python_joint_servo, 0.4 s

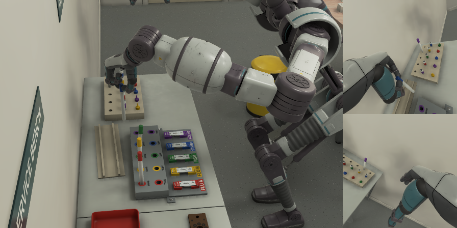R joints 143 52 -73 121 80 -97 66, 659 -160 283, 0 0 -100, 100 0 0, 119, tips 21 -14 152, 30 130 154, 6 130 155. L joints 138 66 -87 92 106 -65 -16, 799 379 183, 4 -4 -100, -75 66 -5, 1, tips 24 -42 133, 27 -71 135, 9 -55 82. Torso joints 283. Camera 792 1739 1014, -10 -82 -57, -99 11 1
right.servo_j([2.493, 0.912, -1.279, 2.107, 1.392, -1.686, 1.154])
right.gripper.move(0.119)
right.move_thumb(0.021, -0.014, 0.152)
right.move_index(0.030, 0.130, 0.154)
right.move_middle(0.006, 0.130, 0.155)
left.servo_j([2.410, 1.158, -1.519, 1.601, 1.854, -1.138, -0.287])
left.gripper.move(0.001)
left.move_thumb(0.024, -0.042, 0.133)
left.move_index(0.027, -0.071, 0.135)
left.move_middle(0.009, -0.055, 0.082)
torso.move(0.283)

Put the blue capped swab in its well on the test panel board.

right.servo_j([2.491, 0.912, -1.280, 2.107, 1.391, -1.686, 1.154])
left.servo_j([2.396, 1.286, -1.505, 1.577, 1.919, -1.192, -0.443])
left.gripper.move(0.000)
left.move_thumb(0.024, -0.044, 0.132)
left.move_index(0.027, -0.069, 0.134)
